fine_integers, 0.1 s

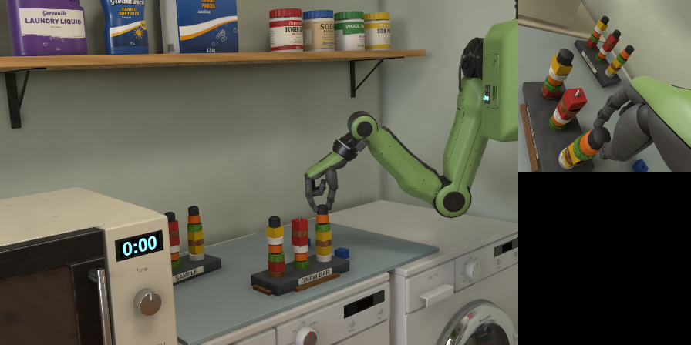R 472 -190 180, 0 0 -100, 99 -16 0, 7, tips 3 31 125, 26 61 126, 7 45 69, -10 42 62. Base. Camera 587 1205 508, 3 -99 -17, -100 -2 -5
47223,-19036,18019,-23857,-20398,-2,702,326,3067,12467,2551,6058,12576,677,4481,6925,-1030,4246,6190,0,0,0

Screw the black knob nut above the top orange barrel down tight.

47234,-19009,18107,-23884,-20386,3,0,1425,3918,12218,2055,5237,12267,676,4476,6888,-1029,4244,6154,1,1,-1
